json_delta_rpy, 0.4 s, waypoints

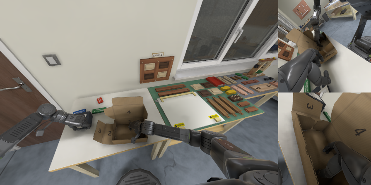R 392 -27 17, 1 1 -100, 81 59 1, 67, tips 15 4 124, 23 85 126, 6 86 125, -10 40 66, -21 39 60. L 406 298 130, 0 -11 -99, 8 99 -11, 21, tips 17 -22 106, 17 -72 108, 6 -44 74, -10 -40 67, -21 -39 60. Base. Camera 70 -11 708, 73 -11 -67, -15 -99 0

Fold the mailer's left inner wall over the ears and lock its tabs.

{"right": {"position": {"x": -3.4, "y": -3.9, "z": -13.3}, "rotation": {"roll": -0.8, "pitch": 1.0, "yaw": -0.1}, "grip": 0.48, "thumb": {"thumb_x": -0.9, "thumb_y": 12.3, "thumb_z": 0.0}, "index": {"index_x": 0.1, "index_y": -1.3, "index_z": -1.0}, "middle": {"middle_x": 1.3, "middle_y": 0.0, "middle_z": 1.1}, "ring": {"ring_x": 0.0, "ring_y": -0.1, "ring_z": -0.1}, "little": {"little_x": 0.3, "little_y": 0.0, "little_z": 0.1}}, "left": {"position": {"x": 0.8, "y": -0.8, "z": -0.4}, "rotation": {"roll": 0.1, "pitch": 0.1, "yaw": 0.0}, "grip": 0.22, "thumb": {"thumb_x": 0.5, "thumb_y": 1.1, "thumb_z": 2.0}, "index": {"index_x": -0.5, "index_y": -2.1, "index_z": 3.0}, "middle": {"middle_x": 0.0, "middle_y": 0.0, "middle_z": 2.5}, "ring": {"ring_x": 0.0, "ring_y": -0.2, "ring_z": 0.1}, "little": {"little_x": -0.2, "little_y": 0.0, "little_z": 0.4}}, "base": {"forward": 0.1, "left": 0.0, "turn_left": 0.0}}
